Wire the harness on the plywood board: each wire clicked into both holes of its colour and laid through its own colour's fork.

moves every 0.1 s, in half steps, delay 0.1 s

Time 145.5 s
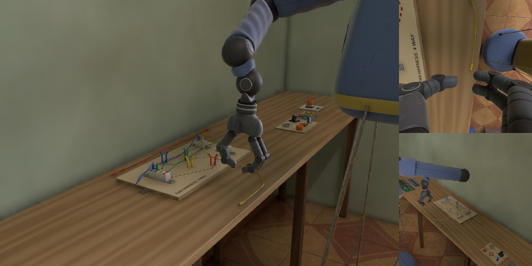C518 R532625539494600498586504450028t500474658i515524660m485525660e560507640

R505506469503482495500e453472465
Re485488489
hold
hold
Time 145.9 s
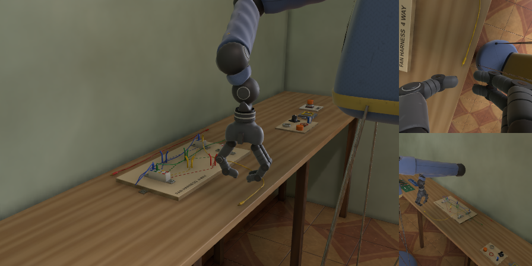C518 R534627531500600500594500465028t500474658i515524660m485525660e548503630

hold
hold
R498498494
R498500494
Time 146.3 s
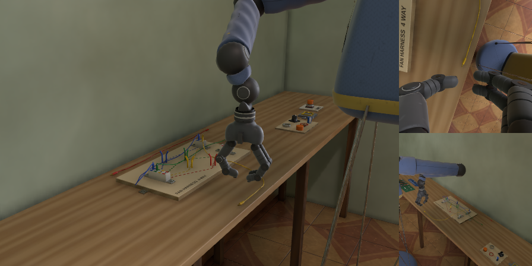C518 R534627531500600500594500465028t500474658i515524660m485525660e548503630

hold
hold
hold
R506526510500508500500
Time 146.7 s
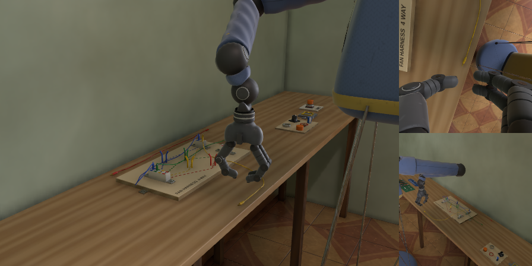C518 R533628531500600500594500465028t500474658i515524660m485525660e548503630

R510554523500516500500
R512574532500520500500
R512576532500520500500
R510566523500514500500e537542518
